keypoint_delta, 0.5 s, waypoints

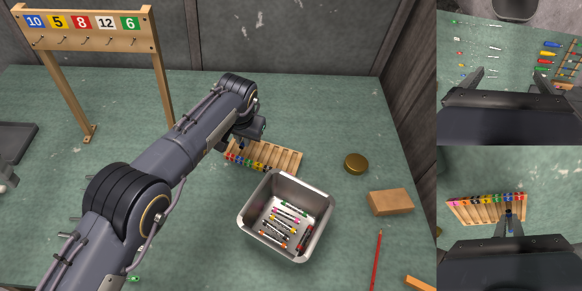R 45 638 518, 11 96 24, -91 0 41, 13. L -445 462 297, 0 100 0, -100 0 3, 110. Camera 1507, -3 79 62, 100 3 0

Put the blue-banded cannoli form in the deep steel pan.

R517429439497500500506500498 L500500500500500500500500500
